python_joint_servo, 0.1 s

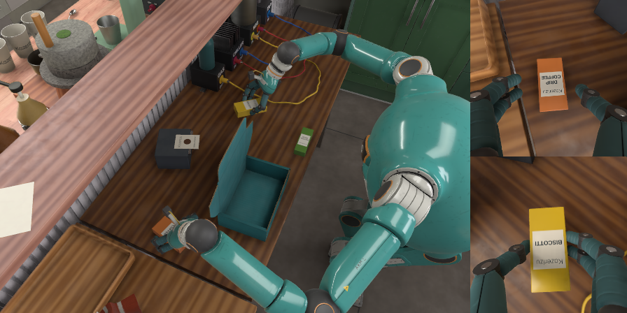R joints 88 58 -41 111 69 -82 119, 577 -96 887, 41 31 -86, 61 -79 0, 44, tips 0 -31 145, 12 30 146, -12 31 146. L joints 48 78 0 90 -97 70 -101, 616 438 879, 56 -25 -79, -41 -91 0, 77, tips 0 48 145, 12 -47 147, -12 -47 147. Torso joints 362. Base. Camera 290 795 1808, 22 -57 -79, -93 -36 0
right.servo_j([1.538, 1.014, -0.723, 1.942, 1.200, -1.433, 2.076])
right.gripper.move(0.044)
right.move_thumb(0.000, -0.031, 0.145)
right.move_index(0.012, 0.030, 0.146)
right.move_middle(-0.012, 0.031, 0.146)
left.servo_j([0.833, 1.360, -0.002, 1.573, -1.685, 1.229, -1.757])
left.gripper.move(0.077)
left.move_thumb(0.000, 0.048, 0.145)
left.move_index(0.012, -0.047, 0.147)
left.move_middle(-0.012, -0.047, 0.147)
torso.move(0.362)
base.move(0.000, 0.000, 0.000)

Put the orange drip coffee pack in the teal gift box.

right.gripper.move(0.030)
right.move_thumb(0.000, -0.019, 0.142)
right.move_index(0.012, 0.019, 0.144)
right.move_middle(-0.012, 0.021, 0.144)
left.servo_j([0.854, 1.355, -0.034, 1.600, -1.741, 1.218, -1.656])
left.gripper.move(0.078)
left.move_middle(-0.012, -0.046, 0.146)
